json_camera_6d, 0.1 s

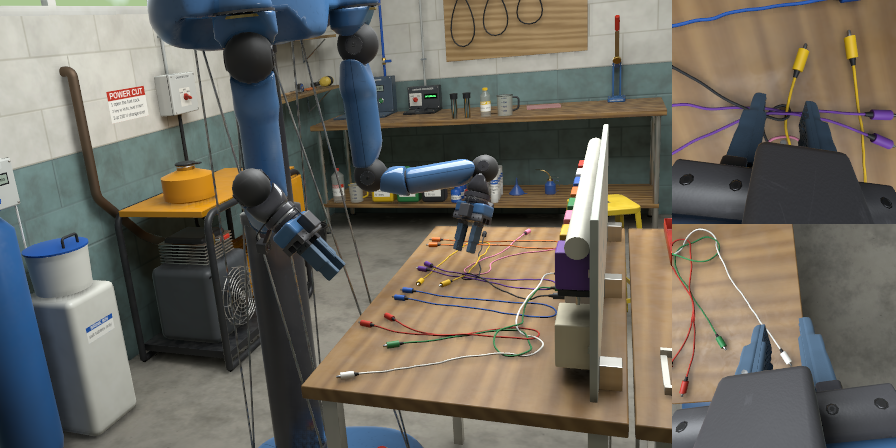R -5 86 1303, 71 70 -4, -32 28 -90, 28. L 351 64 1838, -25 97 -5, -66 -13 74, 34. Base. Camera 681, -10 -96 -27
{"right": {"position": [-0.005, 0.086, 1.303], "rotation": [0.621, -0.656, -0.429, -0.324, 0.284, -0.903], "gripper": 0.028}, "left": {"position": [0.351, 0.064, 1.838], "rotation": [-0.706, -0.221, -0.673, -0.661, -0.135, 0.738], "gripper": 0.034}, "base": [0.000, 0.000, 0.000]}

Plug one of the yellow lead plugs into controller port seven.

{"right": {"position": [-0.005, 0.086, 1.303], "rotation": [0.621, -0.656, -0.429, -0.324, 0.283, -0.903], "gripper": 0.028}, "left": {"position": [0.330, 0.081, 1.837], "rotation": [-0.772, -0.270, -0.575, -0.551, -0.166, 0.818], "gripper": 0.034}, "base": [0.000, 0.000, 0.000]}
